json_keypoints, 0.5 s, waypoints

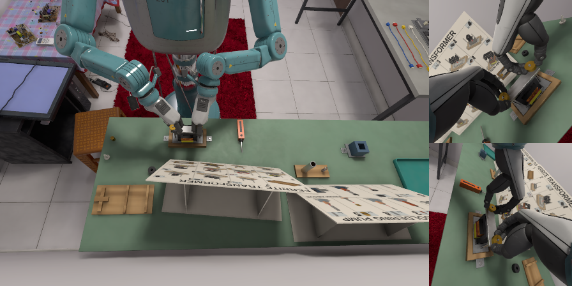R 495 -17 901, -1 -1 -100, 63 78 -1, 17, tips 15 31 124, 24 63 124, 7 62 124. L 496 80 901, 0 1 -100, -98 21 1, 16, tips 17 -30 124, 24 -62 125, 6 -61 124. Base. Camera 868 86 1558, -42 6 -90, 3 100 6
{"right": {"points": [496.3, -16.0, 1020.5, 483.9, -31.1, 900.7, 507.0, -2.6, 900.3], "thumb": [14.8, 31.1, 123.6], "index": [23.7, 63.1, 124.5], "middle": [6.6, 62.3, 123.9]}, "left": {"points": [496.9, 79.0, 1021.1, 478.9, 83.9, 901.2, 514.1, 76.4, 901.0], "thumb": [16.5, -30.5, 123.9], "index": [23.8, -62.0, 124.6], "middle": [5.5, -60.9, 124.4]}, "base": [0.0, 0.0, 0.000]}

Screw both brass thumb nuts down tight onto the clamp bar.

{"right": {"points": [496.4, -16.1, 1020.6, 485.4, -14.4, 900.6, 507.2, -18.3, 900.6], "thumb": [17.8, 50.1, 117.6], "index": [22.7, 55.1, 122.5], "middle": [5.7, 55.4, 120.9]}, "left": {"points": [497.1, 79.2, 1022.2, 493.9, 89.9, 902.3, 500.1, 69.0, 902.2], "thumb": [15.0, -41.2, 121.0], "index": [22.7, -58.4, 123.0], "middle": [6.5, -57.4, 122.7]}, "base": [0.0, -0.1, 0.000]}
